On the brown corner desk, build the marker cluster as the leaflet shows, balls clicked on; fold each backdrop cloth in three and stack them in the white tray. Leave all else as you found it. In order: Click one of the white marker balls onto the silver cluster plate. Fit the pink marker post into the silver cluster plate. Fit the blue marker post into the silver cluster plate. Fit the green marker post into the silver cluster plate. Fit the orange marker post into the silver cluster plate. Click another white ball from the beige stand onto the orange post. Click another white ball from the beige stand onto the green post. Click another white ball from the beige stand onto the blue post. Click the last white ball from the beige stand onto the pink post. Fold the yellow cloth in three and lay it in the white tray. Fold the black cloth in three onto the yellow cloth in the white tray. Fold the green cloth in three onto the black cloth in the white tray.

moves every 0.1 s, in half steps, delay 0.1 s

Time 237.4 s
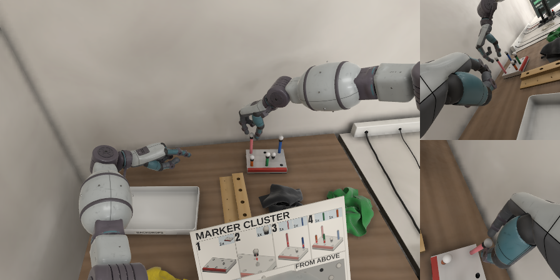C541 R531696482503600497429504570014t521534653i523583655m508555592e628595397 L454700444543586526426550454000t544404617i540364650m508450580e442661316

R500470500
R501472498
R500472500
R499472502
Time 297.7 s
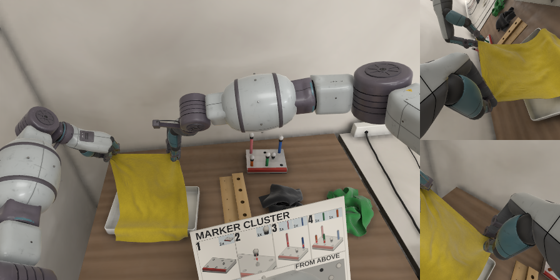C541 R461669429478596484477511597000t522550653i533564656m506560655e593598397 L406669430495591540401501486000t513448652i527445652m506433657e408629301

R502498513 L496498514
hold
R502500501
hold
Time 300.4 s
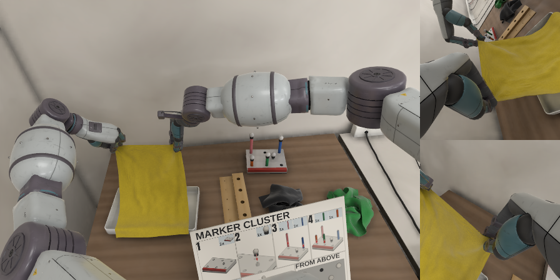C541 R461673443477596484477511597000t522550653i533564656m506560655e591601396 L407673445494591541401500485000t513448652i527445652m506433657e417626318

hold
L497500501
hold
hold
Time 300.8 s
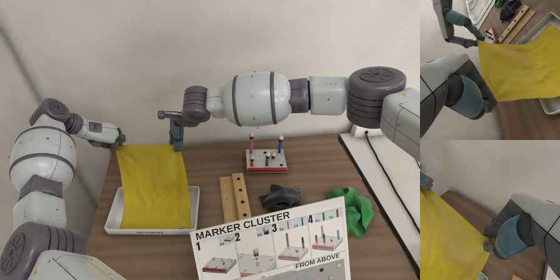C541 R461673443477596484477511597000t522550653i533564656m506560655e591601396 L407673445494591540401500485000t513448652i527445652m506433657e417626318

hold
hold
hold
hold
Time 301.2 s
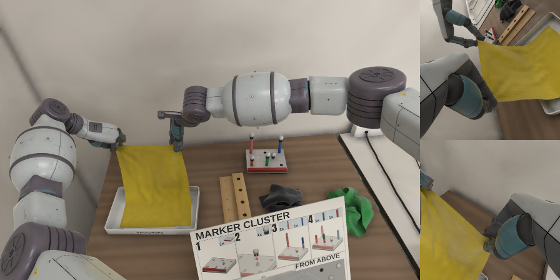C541 R461673443477596484477511597000t522550653i533564656m506560655e591601396 L407674445494591540401500485000t513448652i527445652m506433657e417626318

hold
hold
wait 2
R503500506 L497498510
R503500511 L497498517
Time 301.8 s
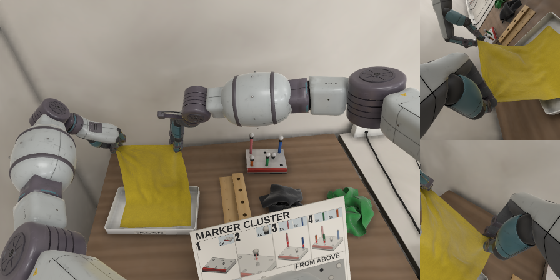C541 R461673443477596484477511597000t522550653i533564656m506560655e591601396 L407674445494591540401500485000t513448652i527445652m506433657e417626318

R503500511 L497498517
L497500510
R503500490 L497498494
R503500476 L495496476
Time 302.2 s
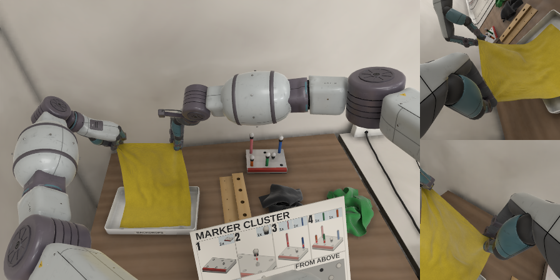C541 R461673445477596484477511597000t521550653i533564656m506560655e590601396 L407673447494591541401500485000t513448652i527445652m506433657e419625321

R501500466e508494502 L493498464
R501500463 L494498459
R500498465 L495498462
R501502466 L495500462
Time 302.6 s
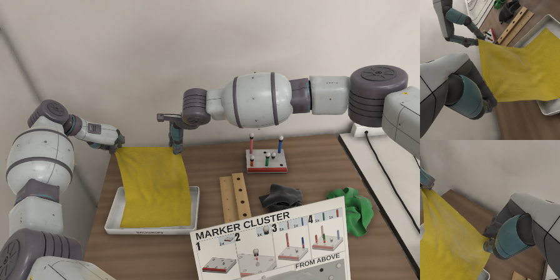C541 R461673439477596484477510597000t522550653i533564656m506560655e592600396 L407673441494591541401500485000t513448652i527445652m506433657e415627314

R500502465 L495500465
R501500463 L495498462
R501502463 L495500462e478500459
R499504462 L495502462
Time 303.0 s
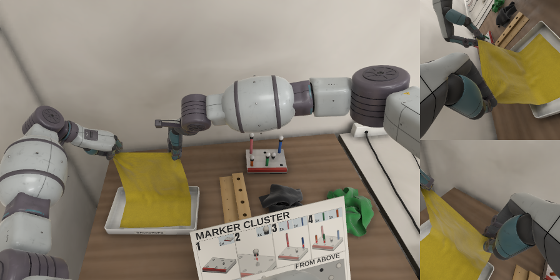C541 R461673432477596484477510597000t522550653i533564656m506560655e593600396 L406673434494591541401500485000t513448652i527445652m506433657e411629305

R500510465497498498500e502500501 L493508464496500500500
R500516465e500502500 L495514465
R500518468496498500500e500506500 L495518469496498500500
R499520467493498500500 L494518466494498499500
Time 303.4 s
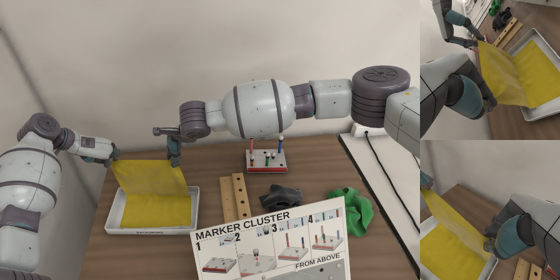C541 R460674424478596483477512597000t522550653i533564656m506560654e593601397 L406674426494592539401500486000t513448652i527445652m506433657e407630298

R499520467 L496518467
R500520465496498500500 L494516466496498500500
R500520465494498499500 L496518467494498499500
R499520467 L496516467
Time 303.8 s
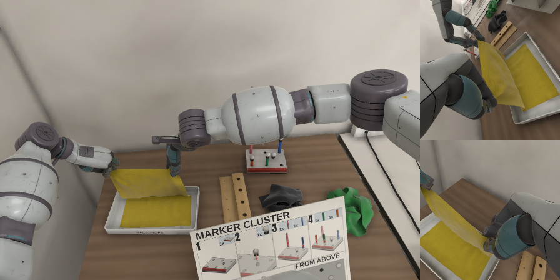C541 R460678418478596480476515596000t522550653i533564656m506560655e593603396 L405678419494593536401500485000t513448652i527445652m506433657e405631292

R500520468496500500500 L496520467496500500500
R501522466494500499500e497508498 L494518466496500500500
R499520467 L495518469494498499500
R499520467496498500500 L495518469494498499500
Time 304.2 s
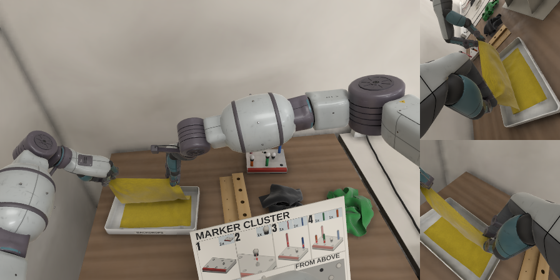C541 R460681412479595477476518595000t522550653i533564656m506560655e592606396 L405682413495594534401500486000t513448652i527445652m506433657e404631286

R499524469496498500500 L495524469
R500526472496498500500 L496526472496500500500
R499528474496498500500 L496528475496498500500
R499532474496498500500 L495528476496498500500
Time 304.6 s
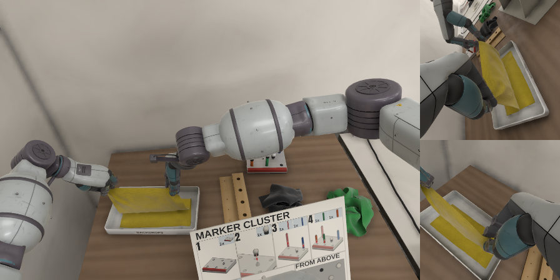C541 R459686405480595474475521595000t522550653i533564656m506560655e591608395 L405686407495595531401500485000t513448652i527445652m506433657e403632282

R501532475496498500500 L495528476496498500500
R501530475496498500500e496514495 L495528476
R499530474e496512495 L495530476496500500500
R499530474496500500500 L495528476496500500500
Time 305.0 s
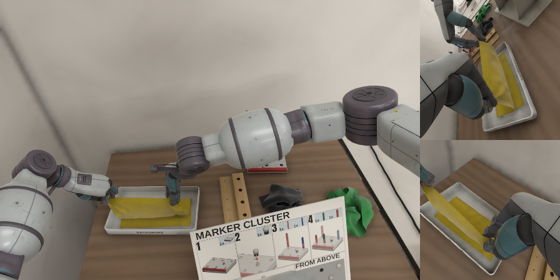C541 R459692400481594471475524594000t522550653i533564656m506560655e590612394 L405692402496596528401500485000t513448652i527445652m506433657e402633278

R499532474496500500500 L496530475496498500500e496498484
R500530477496498500500 L495530476496498500500
R500524479 L495522481
R502520485 L496518486
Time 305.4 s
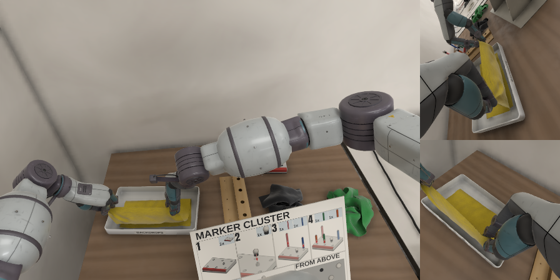C541 R459698395482593469475526593000t522550653i533564656m506560655e589615392 L404698396496597525401500485000t513448652i527445652m506433657e402633275

R501512491497500501500 L497508494
hold
hold
L497500501
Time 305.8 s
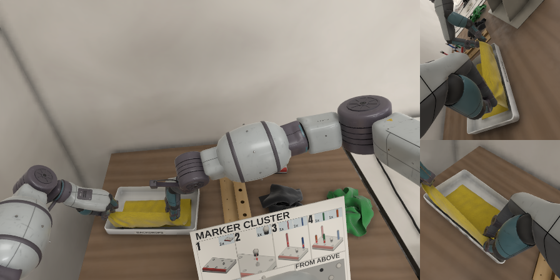C541 R459701392482593467474528593000t522550653i533564656m506560655e588617392 L404701394497597524401500485000t513448652i527445652m506433657e402634274

hold
R504506505502500501500 L499504506497498501500
R503510511 L499506513
R503516518503500502500 L498512522496498500500
R504518525503500502500 L497518528
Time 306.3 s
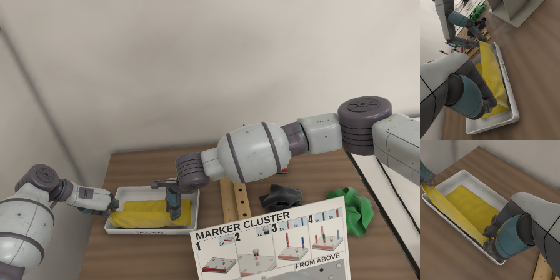C541 R459702393482593468474527593000t522550653i533564656m506560655e589618392 L404702395497597523401500485000t513448652i527445652m506433657e403634275

R504520528505500503500 L498520531495498501500
R504520528505500503500e502504501 L500516532495498501500
R504518528506502501500 L500512532492496502500
R503516530506502501500 L499510534492496502500
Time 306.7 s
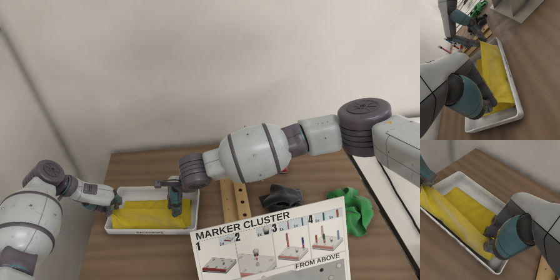C541 R459706399481594472474523594000t522550653i533564656m506560655e589619391 L405706401497598519401500485000t513448652i527445652m506433657e406637284

R503514530505502503500 L498508536494494503500
R503516530505502503500 L498510536494494503500
R503516530505502503500 L499510537492494502500
R504514528506502501500 L499510534492496502500
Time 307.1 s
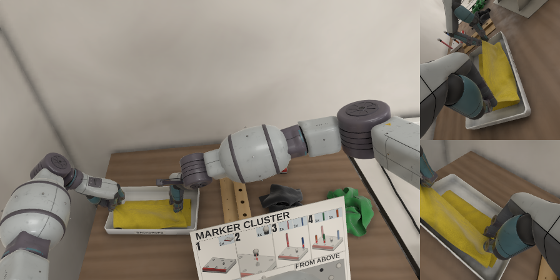C541 R459708405480595475475520595000t522550653i533564656m506560655e589620391 L405708407496599515402499482000t513448652i527445652m506433657e410638293

R505516531506502501500 L499510534494496503500
R504518528505502503500e501504498 L499512534494494503500
R504520525505502503500 L498514531492492502500m500514493
R504522525505502503500 L498514531492492502500
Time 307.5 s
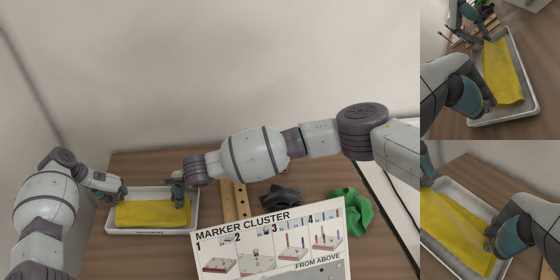C541 R460712412479595479477516596000t522550653i533564656m506560655e588621390 L405710414495600509402497480000t513448652i527445652m506433657e414638304

R504526525503502502500 L499516530491494504500
R505526526503504502500 L499516530492494505500
R505524524 L498516531494492503500
R505524524504502500500 L495516527492492502500
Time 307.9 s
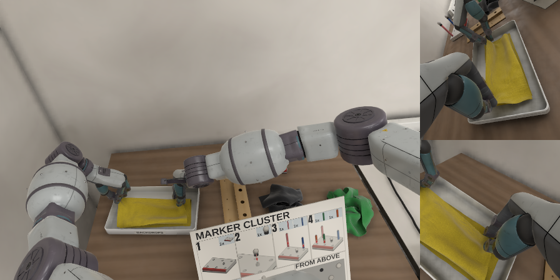C541 R460716417477596482479513597000t522550653i533564656m506560654e588624389 L406714420494600503403495476000t512448651i527445652m505433657e420636315

R503520518504502500500 L496512523494494503500
R504514514 L496508519495496504500
R505510508 L497506510
R505504503502500501500
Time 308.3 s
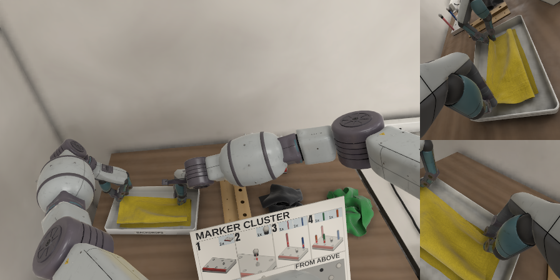C541 R460719420477596484480511597000t522550653i533564656m506560654e586626388 L406716424494600499404494474000t512448651i527445652m505433657e426634325

hold
L495498501
hold
R507504500 L502502501
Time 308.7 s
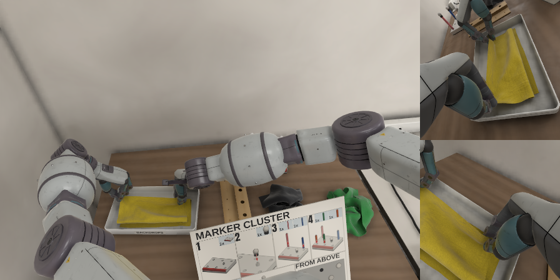C541 R460719421477596485480510597000t522550653i533564656m506560654e586626388 L406716424493600498404493474000t512448651i527445652m505433657e427634325

R510504499 L507504500
R511506497e511496504 L508506498
R511504497 L508504498
R511504497 L508506498500498500500
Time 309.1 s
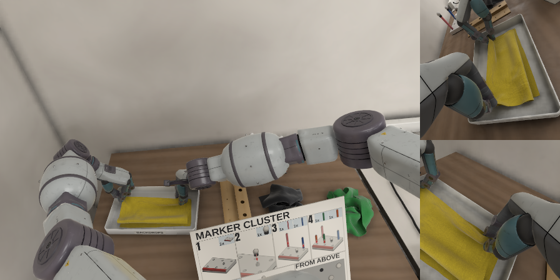C541 R461720421477596485480510597000t522550653i533564656m506560654e587626388 L408717424493600498404493474000t512448651i527446652m504433657e426635324

R509502496 L508506498
R506502497
hold
hold
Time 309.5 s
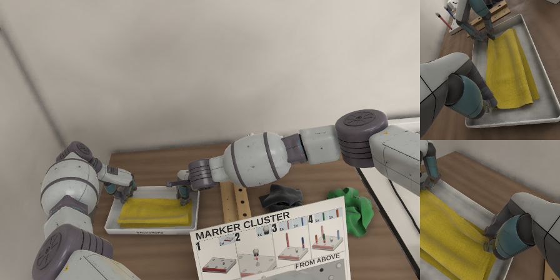C541 R463720420477596485480510597000t522550653i533564656m506560654e589626389 L409718423493600498404493474000t512448651i527446652m504434657e426637322

hold
Rt502521492i496482493m501493496 Lm502513493
Rt502513494i497490495m500499497 Lt510488496i502502499m502507495
Rt501498499i498504499m500511500 Lt509503500i501489502m501495498
Rt500488501i499513499m500513500 Lt507515502i501478503m501489498
Rt500485501i498514499m500515500 Lt508517502i501481503m500488498
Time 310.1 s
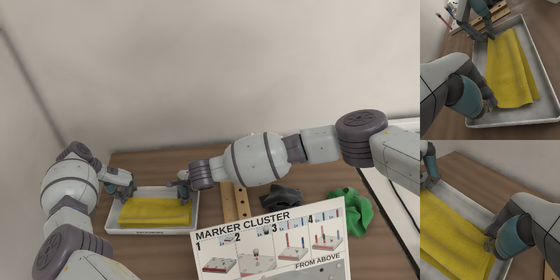C541 R463720420477596485480510597000t521551652i531566655m506563653e589626389 L409718423493600498404493474000t514447651i528444652m506431656e426637322

Ri499512500m500512501 L502500501i501484502m500491499
Rt500495500i500504500m500506500 Li501493500m500497500
Lt500501500
Rt500500501 Lm500501500
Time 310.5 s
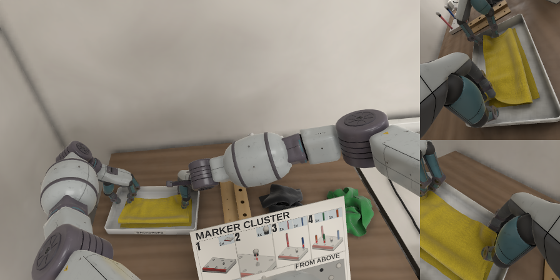C541 R463720420477596485480511597023t521536653i530580655m506579654e589626389 L409718424493600498404493473022t521464653i529422655m506420654e426637322

hold
Rt500501500m500500501
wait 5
R501494503t500499500i500501500m500501500 L499494502t500501500i500499500m500499500
R500488504t500498500m500502500 L500488504t500502500i500498500m500498500
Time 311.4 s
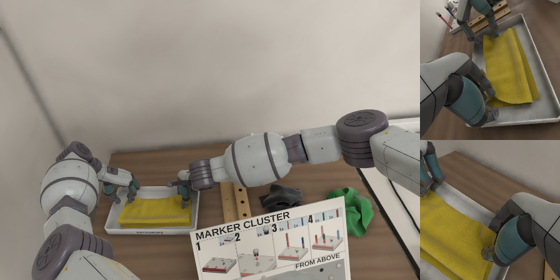C541 R463720420477596485480511597022t521537653i530580654m506579655e589626389 L409718424493600498404493473023t521464653i530421654m506420654e426637322

R500478507t500496500i500503500m500504500 L500478507t500503500i500497500m500497500
R500474507t500498500i500501500m500502500 L501474510
R501470510t500497500i500503500m500503500 L501472510t500502500i500497500m500498500e492482505
R499470509i500502500m500501500 L502472508t500502500m500498500
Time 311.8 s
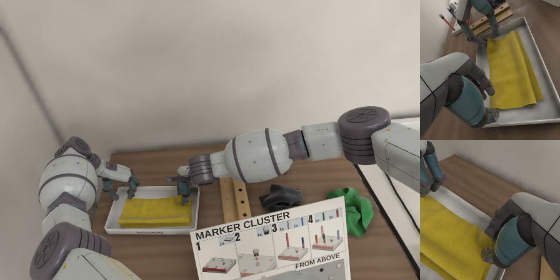C541 R463716422477596485480510597028t521534653i530582654m506582655e590624390 L409714425493600498404493473028t521466653i530418654m506418654e425635323

R501472510i500502500m500502500 L500472504i500498500m500498500
R499474509i500501500e502480508 L500470504t501502500m500498500
R500472512t501498500i500502500m500502500e502478508 L499470506i500499500
R498470511e503478506 L500472507t500502500i500499500m500499500
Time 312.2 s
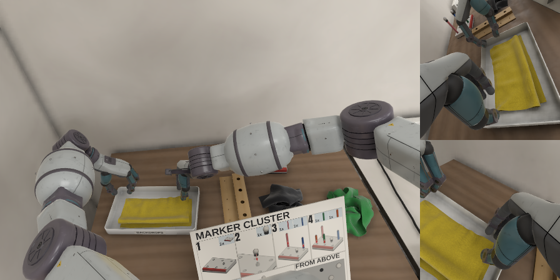C541 R463711423477596485480511597031t521532653i530584655m506584655e591621391 L409709426493600498404493473032t521468653i530416655m506415654e423633322

R500476507 L500478504
R500484504t500499500 L501484503
R501492503 L500492500
L500496500
